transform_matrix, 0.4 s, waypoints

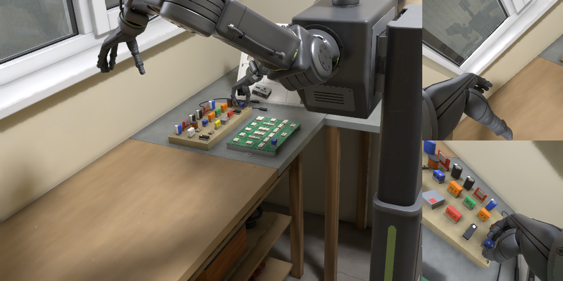R 560 -404 50, 0 0 -100, 100 -1 0, 22, tips 13 22 105, 19 57 106, 6 57 105, -8 34 55, -18 33 50. L 502 266 416, 0 0 -100, -100 0 0, 81, tips 13 10 103, 18 -89 104, 3 -90 105, -11 -90 102, -24 -88 86. Base. Camera -308 1170 796, 49 -75 -44, -86 -51 -9
right matrix: 0.008 1.000 -0.004 0.560 1.000 -0.008 -0.001 -0.404 -0.001 -0.004 -1.000 0.050; gripper: 0.022; thumb: 0.013 0.022 0.105; index: 0.019 0.057 0.106; middle: 0.006 0.057 0.105; ring: -0.008 0.034 0.055; little: -0.018 0.033 0.050
left matrix: 0.001 -1.000 -0.002 0.502 -1.000 -0.001 0.000 0.266 0.000 0.002 -1.000 0.416; gripper: 0.081; thumb: 0.013 0.010 0.103; index: 0.018 -0.089 0.104; middle: 0.003 -0.090 0.105; ring: -0.011 -0.090 0.102; little: -0.024 -0.088 0.086
base: 0.000 0.000 0.000

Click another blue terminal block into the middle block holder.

right matrix: 0.008 1.000 -0.003 0.561 1.000 -0.008 -0.001 -0.404 -0.001 -0.003 -1.000 0.050; gripper: 0.009; thumb: 0.013 0.029 0.105; index: 0.020 0.050 0.106; middle: 0.005 0.051 0.105; ring: -0.009 0.034 0.055
left matrix: 0.001 -1.000 -0.002 0.502 -1.000 -0.001 -0.001 0.266 0.001 0.002 -1.000 0.416
